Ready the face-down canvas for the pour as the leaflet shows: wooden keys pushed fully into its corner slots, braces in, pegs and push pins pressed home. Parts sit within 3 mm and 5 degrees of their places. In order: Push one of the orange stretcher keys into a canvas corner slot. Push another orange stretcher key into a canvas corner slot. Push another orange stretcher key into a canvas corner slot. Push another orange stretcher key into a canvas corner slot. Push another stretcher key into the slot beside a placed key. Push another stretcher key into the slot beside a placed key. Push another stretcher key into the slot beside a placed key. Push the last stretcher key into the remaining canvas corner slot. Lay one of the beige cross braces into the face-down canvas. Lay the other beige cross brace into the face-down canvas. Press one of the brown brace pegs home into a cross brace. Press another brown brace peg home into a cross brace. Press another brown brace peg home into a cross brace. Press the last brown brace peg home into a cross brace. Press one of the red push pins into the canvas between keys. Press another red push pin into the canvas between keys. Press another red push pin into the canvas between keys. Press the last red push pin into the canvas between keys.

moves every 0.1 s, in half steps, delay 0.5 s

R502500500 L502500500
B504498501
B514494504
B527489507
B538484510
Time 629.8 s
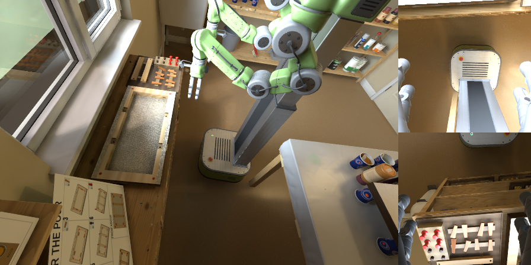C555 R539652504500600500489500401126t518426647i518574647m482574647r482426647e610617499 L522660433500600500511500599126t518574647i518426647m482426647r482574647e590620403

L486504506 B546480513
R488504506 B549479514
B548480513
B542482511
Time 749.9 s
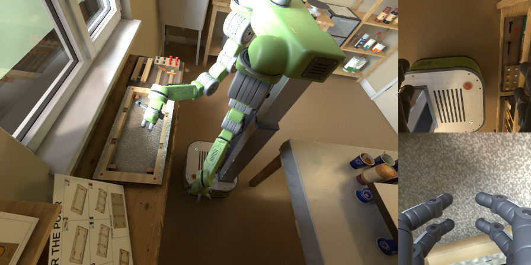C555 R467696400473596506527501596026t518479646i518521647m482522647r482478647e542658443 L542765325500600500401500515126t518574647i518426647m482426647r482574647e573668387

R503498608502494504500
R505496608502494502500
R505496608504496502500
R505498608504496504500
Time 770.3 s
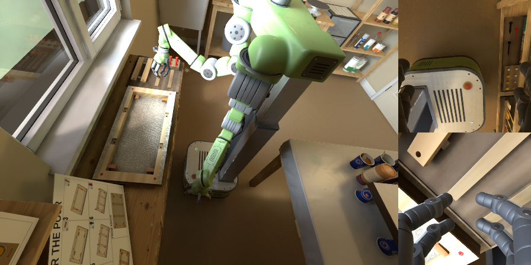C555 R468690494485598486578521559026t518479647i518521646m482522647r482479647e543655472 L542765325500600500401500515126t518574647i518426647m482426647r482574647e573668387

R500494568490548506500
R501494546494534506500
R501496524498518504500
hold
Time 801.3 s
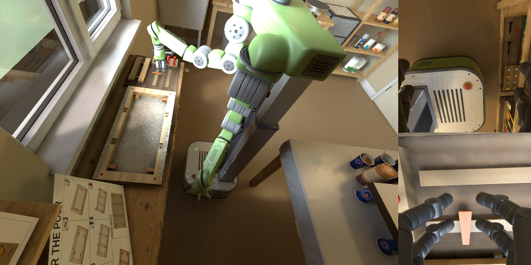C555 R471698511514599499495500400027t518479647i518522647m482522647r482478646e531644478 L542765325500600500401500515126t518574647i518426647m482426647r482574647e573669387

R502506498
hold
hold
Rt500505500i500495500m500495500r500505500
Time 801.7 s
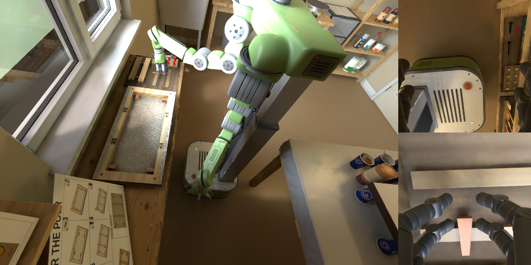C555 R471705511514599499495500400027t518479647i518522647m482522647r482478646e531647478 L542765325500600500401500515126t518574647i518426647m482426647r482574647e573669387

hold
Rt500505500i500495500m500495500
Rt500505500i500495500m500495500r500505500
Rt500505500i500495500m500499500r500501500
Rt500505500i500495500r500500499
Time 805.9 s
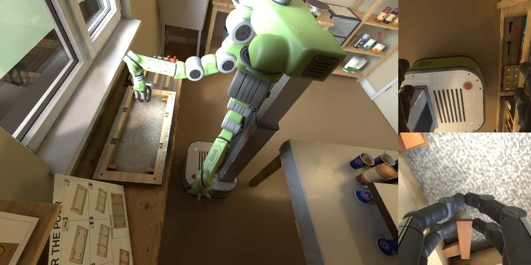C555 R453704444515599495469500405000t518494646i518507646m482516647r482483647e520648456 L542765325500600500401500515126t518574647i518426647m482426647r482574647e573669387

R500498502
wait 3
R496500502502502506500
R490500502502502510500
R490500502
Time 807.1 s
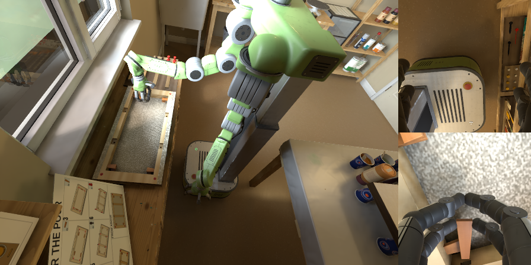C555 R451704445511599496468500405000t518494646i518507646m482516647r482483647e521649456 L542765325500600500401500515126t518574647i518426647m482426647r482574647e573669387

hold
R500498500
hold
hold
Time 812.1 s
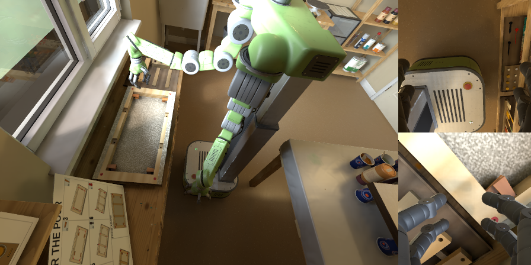C555 R443695473505600494426500432042t518471647i518529647m482529646r482471647e515645468 L542765325500600500401500515126t518574647i518426647m482426647r482574647e573669387

R493498592504546502500
R494498582506542502500
R496498556504530502500
R499498528502516502500
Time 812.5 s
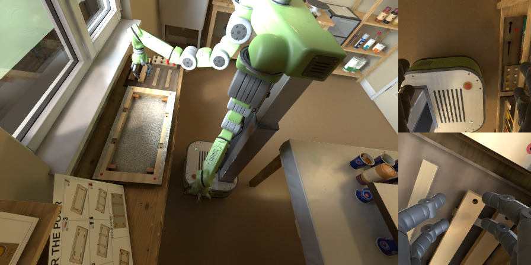C555 R441695495502600497406500466042t518471647i518529647m482529646r482471647e512644477 L542765325500600500401500515126t518574647i518426647m482426647r482574647e573669387

R502498510502506502500
hold
hold
hold
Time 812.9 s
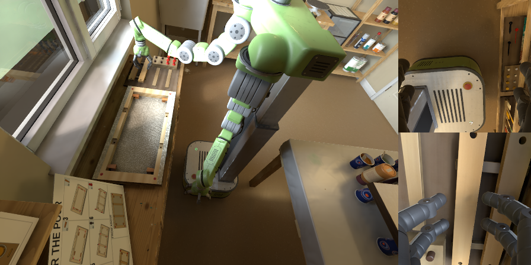C555 R438695515500600499400500501042t518471647i518529647m482529646r482471647e509641485 L542765325500600500401500515126t518574647i518426647m482426647r482574647e573669387

hold
hold
R500498496
hold
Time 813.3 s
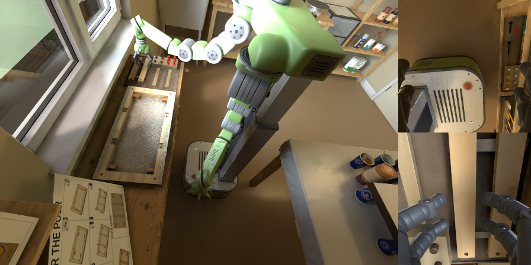C555 R439695517500600500400500504042t518471647i518529647m482529646r482471647e509642486 L542765325500600500401500515126t518574647i518426647m482426647r482574647e573669387

R502496498
hold
hold
R504506502
R504516502
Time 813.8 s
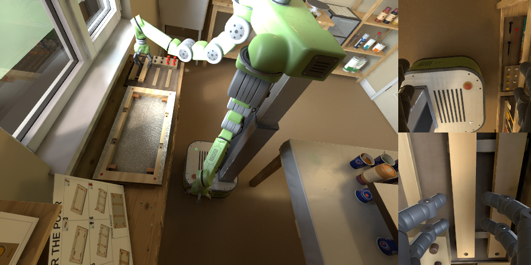C555 R438695516500600500400500504042t518471647i518529647m482529646r482471647e509642485 L542765325500600500401500515126t518574647i518426647m482426647r482574647e573669387

R502532502
R502544500
R502538498
R502522498
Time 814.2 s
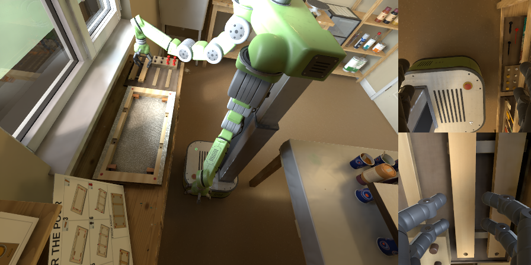C555 R438695516500600500400500504042t518471647i518529647m482529646r482471647e509642486 L542765325500600500401500515126t518574647i518426647m482426647r482574647e573669387

R502508498
hold
hold
hold
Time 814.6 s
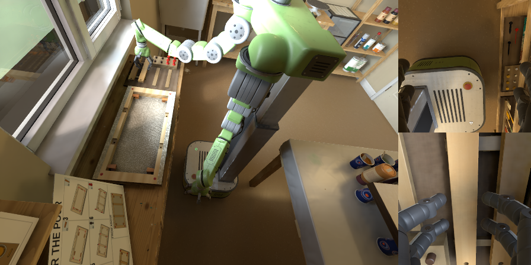C555 R439703517500600500400500504042t518471647i518529647m482529646r482471647e509644486 L542765325500600500401500515126t518574647i518426647m482426647r482574647e573669387

R502498500t500505500i500494500m500495500r500506500
hold
Rt500505500i500494500m500495500
Rt500505500i500495500m500495500r500505500
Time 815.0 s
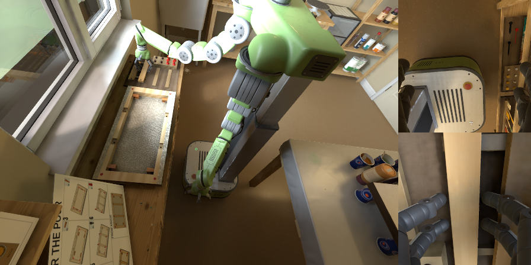C555 R439705517500600500400500504042t518471647i518529647m482529646r482471647e509645485 L542765325500600500401500515126t518574647i518426647m482426647r482574647e573669387

Rt500501500i500497499m500499500r500502499
Rt500507497i500488496m500490497r500511496
Rt500513495i500479492m500481493r500520492
Rt500518493i500474489m500475490r500526490
hold
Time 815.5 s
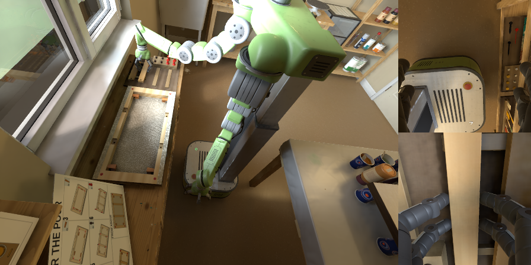C555 R439705517500600500400500504032t518476647i518524648m482524647r482476647e509645485 L542765325500600500401500515126t518574647i518426647m482426647r482574647e573669387

hold
R504484488500496500500r500524491
R505468474500492500500
R510450448502486500500
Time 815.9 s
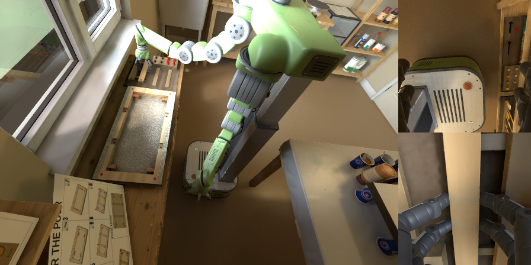C555 R439705517500600500400500504029t518477646i518523646m482523646r482478646e509645485 L542765325500600500401500515126t518574647i518426647m482426647r482574647e573669387

R516440421502478498500
R519454403500472498500
R519476395498470498500
R519490393498468498500e527504453 Le500500502
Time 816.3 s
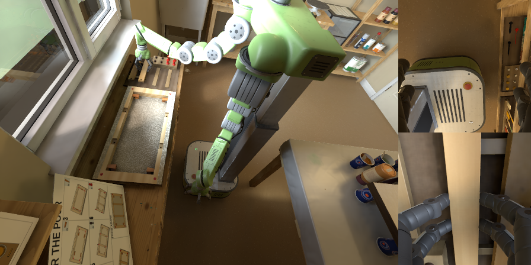C555 R439701513499600500400499499029t518477646i518523646m482523646r482478646e510645484 L542765325500600500401500515126t518574647i518426647m482426647r482574647e573669387

R519492395500468500500
R521494395498468498500
R521494395498468498500
R519496395498468500500
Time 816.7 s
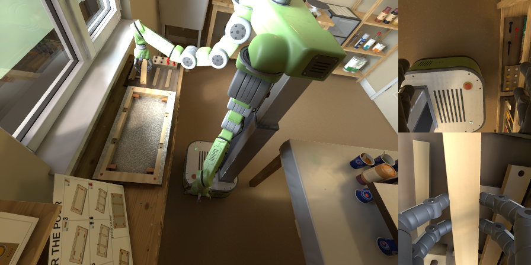C555 R443693495500600500402500481029t518477646i518523646m482523646r482478646e515647474 L542765325500600500401500515126t518574647i518426647m482426647r482574647e573669387

R519496395498470500500
R521496397500470498500
R521498397500470498500
R521500397498470498500
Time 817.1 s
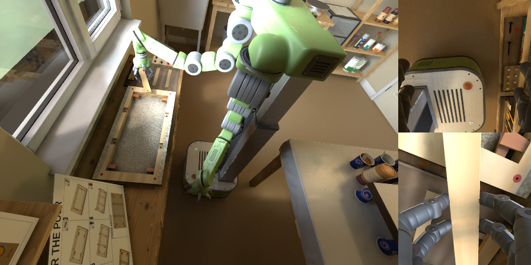C555 R447691469499600500411500455029t518477646i518523646m482523646r482478646e521649465 L542765325500600500401500515126t518574647i518426647m482426647r482574647e573669387

R519500397498468500500
R519500397498468500500
R519502399498470500500
R521504397498470500500
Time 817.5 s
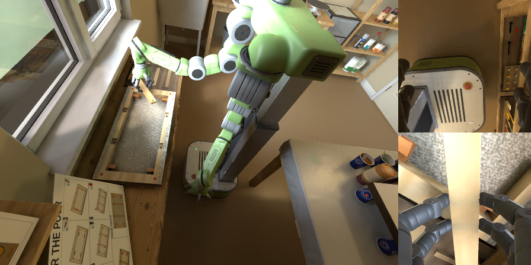C555 R451691446500600500423500436029t518477646i518523646m482523646r482478646e524649456 L542765325500600500401500515126t518574647i518426647m482426647r482574647e573669387

R521502397498470500500
R521504397498470500500e493490458
R519504397498468500500e495488456
R519506399498468500500e493488454
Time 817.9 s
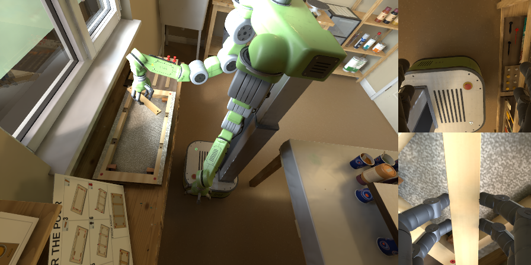C555 R455692423500600500441500420029t518477646i518523646m482523646r482478646e525650448 L542765325500600500401500515126t518574647i518426647m482426647r482574647e573669387

R519506399498470500500
R519506397498470500500
R519506399498470500500
R519508403498470500500
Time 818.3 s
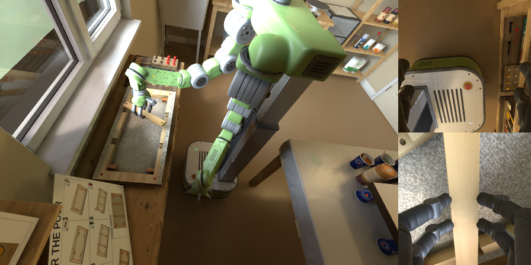C555 R459693403501600500459500409029t518477646i518522646m482523646r482478646e524648439 L542765325500600500401500515126t518574647i518426647m482426647r482574647e573669387

R517508413498474502500
R512504442496482502500
R507502470496490500500
R504500490498496500500
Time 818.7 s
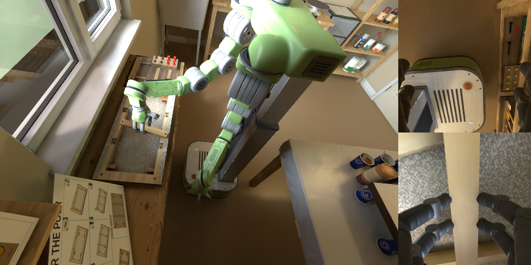C555 R463695380502600501481501402029t518477646i518522646m482523646r482478646e522644427 L542765325500600500401500515126t518574647i518426647m482426647r482574647e573669387

hold
hold
hold
hold
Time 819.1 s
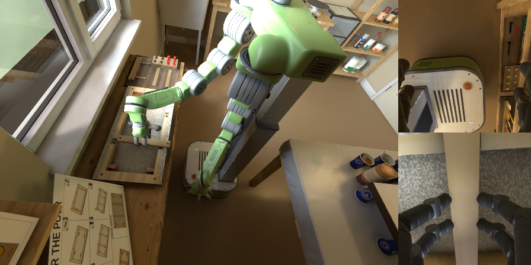C555 R465697366502600500496500400029t518477646i518522646m482523646r482478646e520641419 L542765325500600500401500515126t518574647i518426647m482426647r482574647e573669387

hold
R500498504
hold
R502498504
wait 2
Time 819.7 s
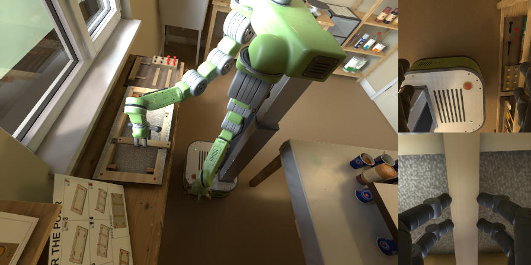C555 R465697366501600500496500400029t518477646i518522646m482523646r482478646e520641419 L542765325500600500401500515126t518574647i518426647m482426647r482574647e573669387

hold
R494498502496500500500
R484498504490500498500
R472496505484500496500
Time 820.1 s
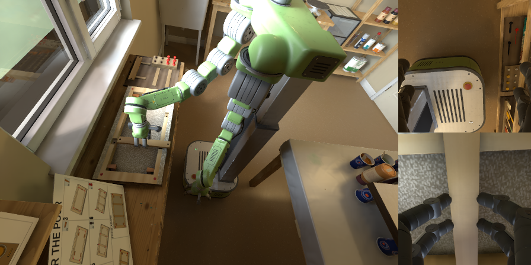C555 R465697366501600500496500400029t518477646i518522646m482523646r482478646e520641419 L542765325500600500401500515126t518574647i518426647m482426647r482574647e573669387

R464496505480500497500
R468496505482500499500
R480498505488500498500
R492504502
R500508502
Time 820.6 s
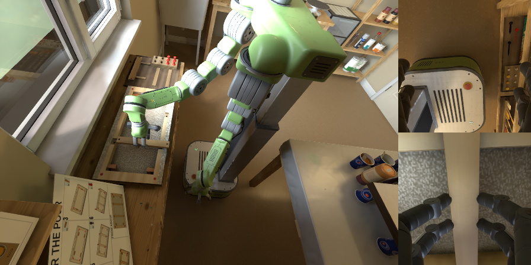C555 R462697366503600493496493400029t518477646i518522646m482523646r482478646e518641421 L542765325500600500401500515126t518574647i518426647m482426647r482574647e573669387

R502508502
R502508502498500500500
R496504502
R494500502
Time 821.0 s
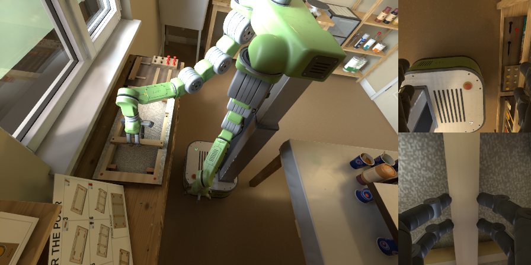C555 R456697367504599484496484401029t518477646i518522646m482523646r482478646e515641423 L542765325500600500401500515126t518574647i518426647m482426647r482574647e573669387

R496500502500500504500
R500502502500500506500
R502504502500500506500
R502504502500500506500
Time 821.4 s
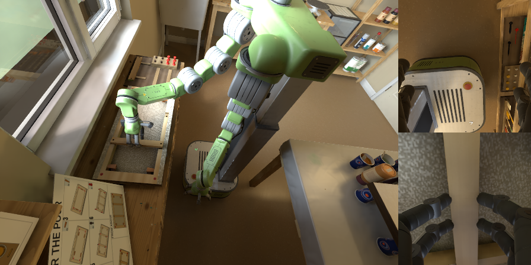C555 R456699367505599483496484401029t518477646i518522646m482523646r482478646e515642423 L542765325500600500401500515126t518574647i518426647m482426647r482574647e573669387

R502502504
R502500506
R502502504506500500500
R502504502512500500500
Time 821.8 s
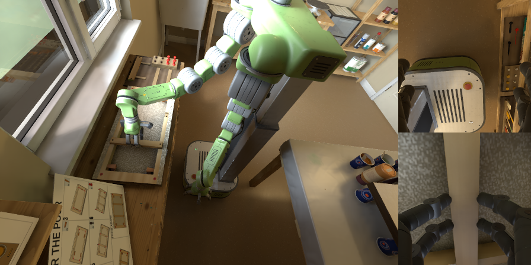C555 R456700367502599484496484401029t518477646i518523646m482523646r482478646e516643424 L542765325500600500401500515126t518574647i518426647m482426647r482574647e573669387

R502506500514500500500
R502506500512500500500
R502506500510500502500
R504506500508500502500
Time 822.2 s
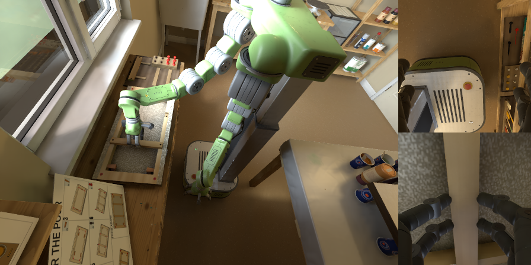C555 R456700367500599484496484401029t518478646i518523646m482523646r482478646e516643423 L542765325500600500401500515126t518574647i518426647m482426647r482574647e573669387

R504504500508500500500
R504504500506500500500
hold
R502500500
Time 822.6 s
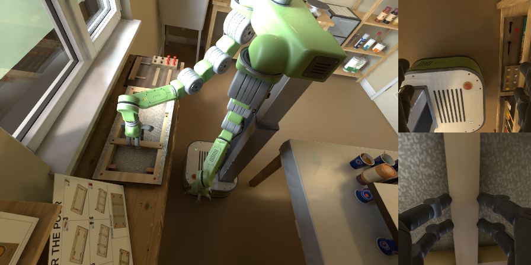C555 R456702367500600495496495400029t518478646i518523646m482523646r482478646e515640420 L542765325500600500401500515126t518574647i518426647m482426647r482574647e573669387

R502500502500500500500
hold
hold
hold
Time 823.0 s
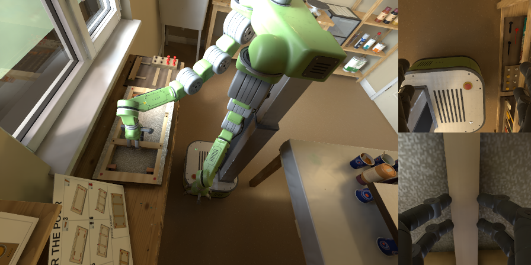C555 R456703367500600499496499400029t518478646i518523646m482523646r482478646e514638418 L542765325500600500401500515126t518574647i518426647m482426647r482574647e573669387

Rt500509497i500487496m500487496r500512496
Rt501500500i500499500m500499500r500501500
Rt500499500i500501500m500501500r500499500
Rt500499500i500501500m500501500r500499500
Rt500498500i500502500m500502500r500498500
Rt500498500i500502500m500502500r500498500
Rt500497500i500503500m500503500r500497500
Rm500502500r500497500
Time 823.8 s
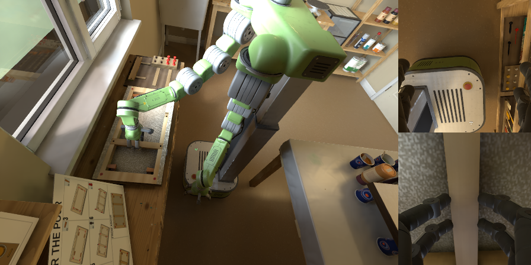C555 R456703367500600499496499400033t519476646i518525647m482525646r482476646e514638418 L542765325500600500401500515126t518574647i518426647m482426647r482574647e573669387

Ri500502500
Rt500499500m500501500r500498500
Ri500501500
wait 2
R500476510500496500500t500494500i500506500m500506500r500494500
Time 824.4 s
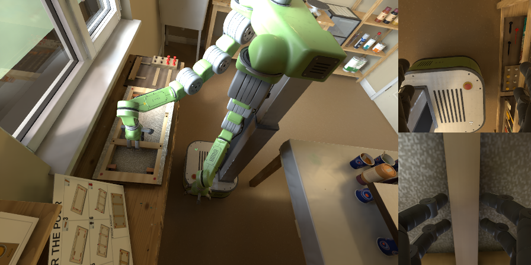C555 R456703367500600499496499400041t519472646i518529647m482528646r482471646e514638418 L542765325500600500401500515126t518574647i518426647m482426647r482574647e573669387

R499458524500492500500t500488500i500511500m500512500r500489500
R494462554500486500500t500484500i500516500m500516500r500484500
R488476582500478500500t500483500i500518500m500518500r500482500
R487486598500472500500t500483500i500519500m500518500r500481500
R485490604502468500500t500484500i500519500m500518500r500482500
R485492606502468500500t500484500i500517500m500517500r500483500
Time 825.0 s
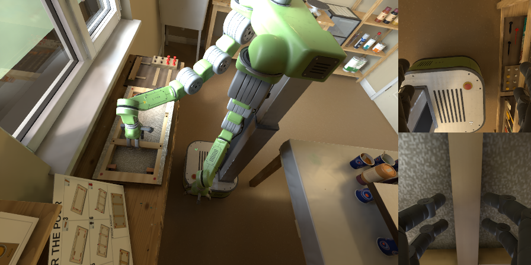C555 R456699369500600499499499400051t519466646i518533647m482533646r482466646e515638419 L542765325500600500401500515126t518574647i518426647m482426647r482574647e573669387

R485492604502468498500e505498550 Le502500500
R485494606502470498500t500494500
R483494607502470500500
R485496606502468500500
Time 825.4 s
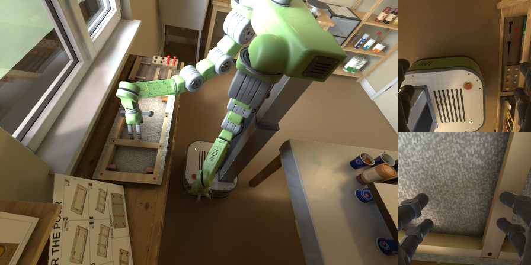C555 R452695388500600499519499402096t519444647i518556647m482556647r482444647e517643430 L542765325500600500401500515126t518574647i518426647m482426647r482574647e573669387

R485496606502468500500
R485496604502470500500
R485496604502470500500
R485496604502470500500
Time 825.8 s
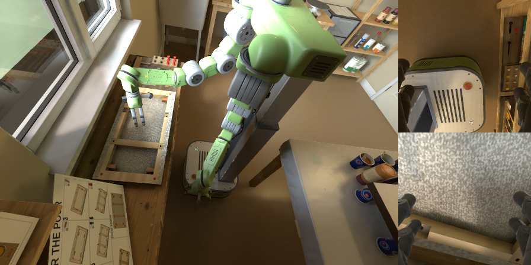C555 R448694414500600499544499410118t519433647i518567647m482567647r482433647e519643442 L542765325500600500401500515126t518574647i518426647m482426647r482574647e573669387

R485498604502470500500
R485498602502468500500
R485496602500468502500
R485498602500470502500
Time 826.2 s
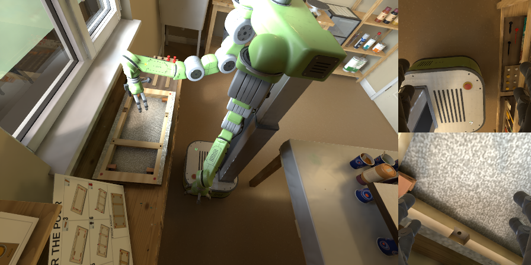C555 R445693434500600499562499421118t519433647i518567647m482567647r482433647e519643451 L542765325500600500401500515126t518574647i518426647m482426647r482574647e573669387

R485500604502470500500
R485500602502470500500e481478539
R485500600502470502500e481478541
R485502602502468502500e479480543
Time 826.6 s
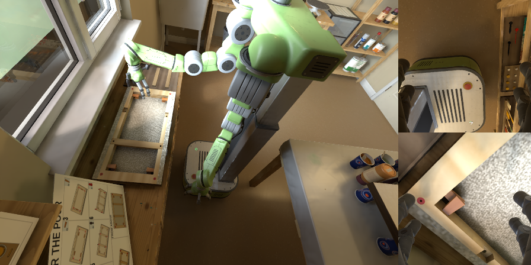C555 R441693460500600499581499441118t519433647i518567647m482567647r482433647e518641460 L542765325500600500401500515126t518574647i518426647m482426647r482574647e573669387

R487504602500468500500e475482545
R487500602500470502500e473478549
R485502602502470502500e473474549
R485502596502472502500e471470549
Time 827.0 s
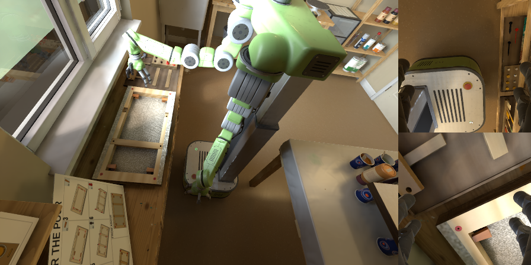C555 R438693480501600499591499458118t519433647i518567647m482567647r482433647e513636469 L542765325500600500401500515126t518574647i518426647m482426647r482574647e573668387

R489502586502474502500
R492500560502482502500
R497498532502490502500
R500498510
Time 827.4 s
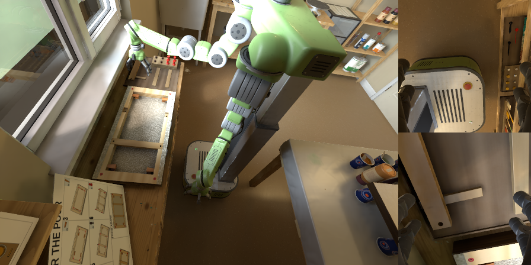C555 R434694503501600499598499481118t519433647i518567647m482567647r482433647e507631479 L542765325500600500401500515126t518574647i518426647m482426647r482574647e573669387

hold
hold
hold
hold
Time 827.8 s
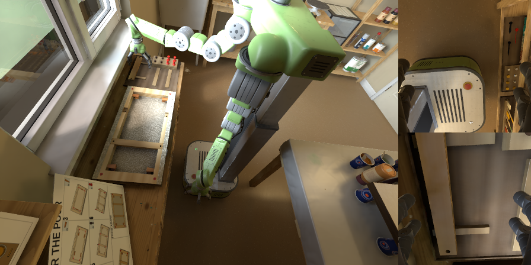C555 R432695517501600499600499496118t519433647i518567647m482567647r482433647e503626487 L542765325500600500401500515126t518574647i518426647m482426647r482574647e573669387

R500498496
hold
hold
hold
